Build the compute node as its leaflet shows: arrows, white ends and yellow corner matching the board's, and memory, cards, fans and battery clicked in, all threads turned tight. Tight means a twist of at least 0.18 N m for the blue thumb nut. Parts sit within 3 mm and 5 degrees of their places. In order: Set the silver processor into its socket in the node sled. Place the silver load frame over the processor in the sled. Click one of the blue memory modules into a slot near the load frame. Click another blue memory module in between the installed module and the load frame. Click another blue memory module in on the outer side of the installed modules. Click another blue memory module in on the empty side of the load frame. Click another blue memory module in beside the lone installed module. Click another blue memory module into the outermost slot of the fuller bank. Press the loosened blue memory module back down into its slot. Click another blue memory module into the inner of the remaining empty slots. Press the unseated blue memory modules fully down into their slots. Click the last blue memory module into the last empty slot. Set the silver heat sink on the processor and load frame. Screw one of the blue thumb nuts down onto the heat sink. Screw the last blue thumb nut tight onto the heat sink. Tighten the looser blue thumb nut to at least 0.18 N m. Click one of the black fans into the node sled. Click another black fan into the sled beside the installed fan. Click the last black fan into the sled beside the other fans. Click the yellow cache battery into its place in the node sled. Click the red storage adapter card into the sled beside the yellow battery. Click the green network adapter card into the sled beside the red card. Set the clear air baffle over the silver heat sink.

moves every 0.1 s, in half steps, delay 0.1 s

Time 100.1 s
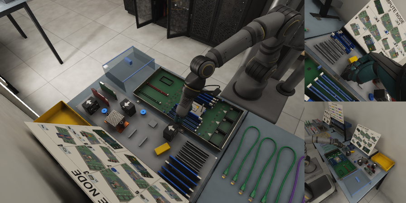C554 R519643332499600500436499423011t512527604i518551606m503550605e601581391

R497500349
R498516361
R499536381498500502500
R499550422
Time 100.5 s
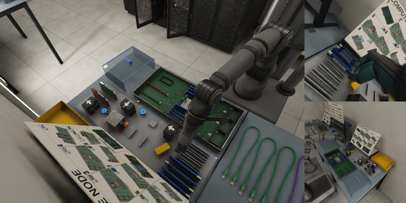C554 R519643305499600499436498423010t513528604i518551606m503550605e593588378

R498556462
R499540490
hold
R498506502
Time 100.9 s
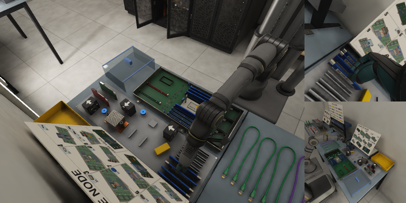C554 R518652295498600498436497423010t513528604i518551606m503550605e590593371

hold
hold
hold
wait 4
R502508502
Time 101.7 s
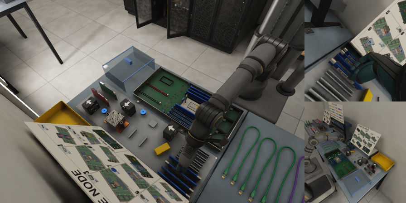C554 R518653295498600498436497423010t513528604i518551606m503550605e590593371

R502516504
R502520504
R500518502
R500516500
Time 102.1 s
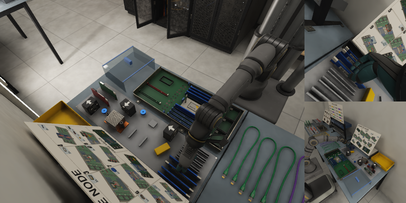C554 R519655295498600498436497423010t513528604i518551606m503550605e590593371

R500516500
hold
R500508500
Rm500501501
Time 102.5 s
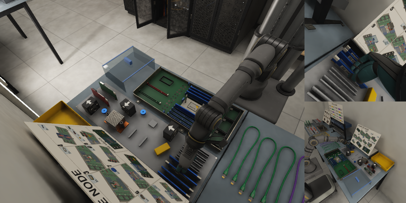C554 R519657295497600497436496423010t513528604i518551606m503550604e590593371

hold
R500506500500500498500
Rm500502501
hold
Rt500502500i500496500m500499501
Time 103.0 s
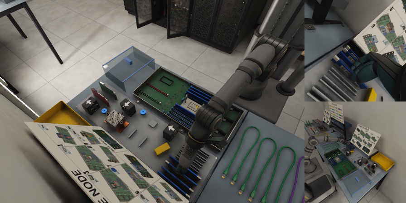C554 R519657295497600497436496423010t513528604i518551606m503549605e590593371

Rt500504501i500494500m500496501
Rt500504500i500493499
Rt500505500i499493499m500495500
Rt500502499i499497499m500500499
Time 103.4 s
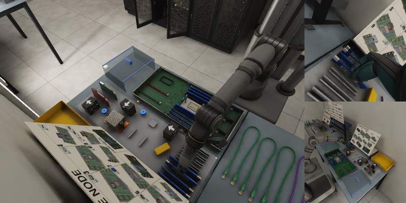C554 R519657295497600497436496423003t513530605i518546606m503546605e590593371

Rt500507498i499497499m500500499
Rt501509497i500496498m500499499
hold
R498504500
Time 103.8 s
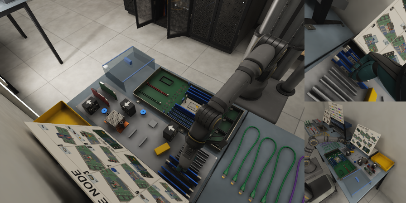C554 R519657295497600497436496423001t513531605i518545606m503545604e590593371

R498494500
R498480500
R500454500
R500430502
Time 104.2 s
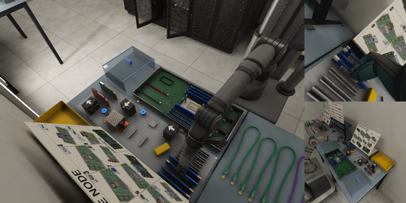C554 R519656295498600497436496423001t513532604i518545605m503546605e590593371

R501408508
R502402520502500502500
R508416549
R512442583504502504500
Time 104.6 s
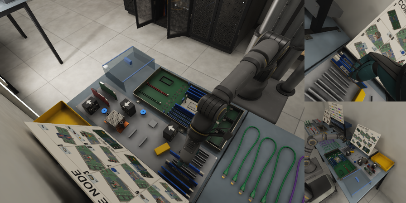C554 R519644296498600497436497423001t513532604i518545605m503546605e591591373

R515472613506502503500
R519496627509502505500
R519510633509500505500
R519514635509500505500
